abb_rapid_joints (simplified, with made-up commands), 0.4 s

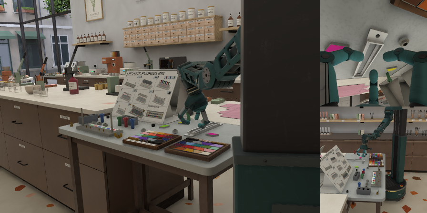R joints -30 53 44 -18 -112 -20, 613 259 51, 39 13 -91, 57 74 35, 42, tips 0 -30 137, 25 15 137, -25 14 136. Torso joints 686. Base. Camera -635 133 362, 96 21 -18, 21 -98 -5
MoveAbsJ [-30.2,53.4,44.3,-18.4,-111.6,-20.1], v10, fine, tool0;
g_MoveTo 42.0;
Set_thumb [0.0,-30.0,136.8];
Set_index [25.3,14.6,136.7];
Set_middle [-24.8,14.3,136.2];
Set_torso [686.5];
Set_base [0.0,0.0,0.0];

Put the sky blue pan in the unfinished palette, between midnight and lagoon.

MoveAbsJ [-21.9,58.5,34.7,3.2,-109.8,14.2], v300, fine, tool0;
g_MoveTo 41.9;
Set_thumb [0.0,-30.5,136.8];
Set_index [25.8,15.5,136.5];
Set_middle [-24.3,14.2,135.4];
